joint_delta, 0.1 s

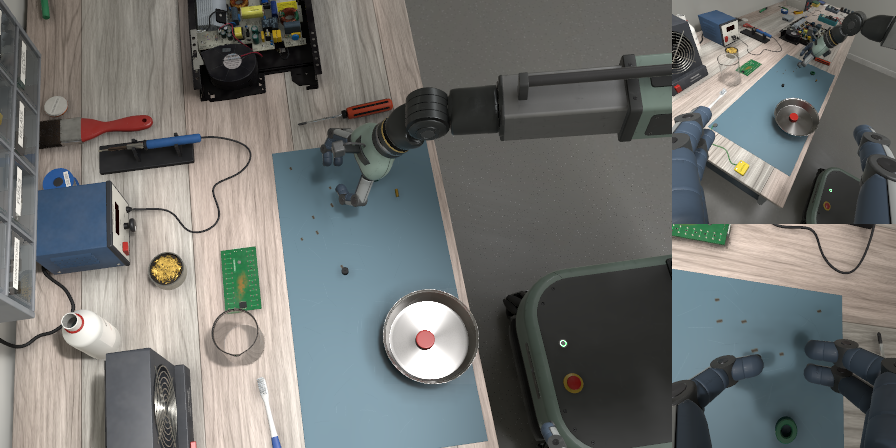R joints 9 80 140 2 -45 69, 732 -274 49, 56 -6 -82, 13 -98 16, 33, tips 0 -26 130, 12 25 131, -12 24 131. L joints 28 96 123 59 -99 10, 604 228 276, 31 -80 -52, -89 -43 13, 126, tips 0 75 145, 12 -74 147, -12 -74 147. Torso joints 701. Camera 774 231 1121, -3 -36 -93, -99 13 -2

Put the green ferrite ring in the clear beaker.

R506494469480501533501t500500500i500500500m500500500
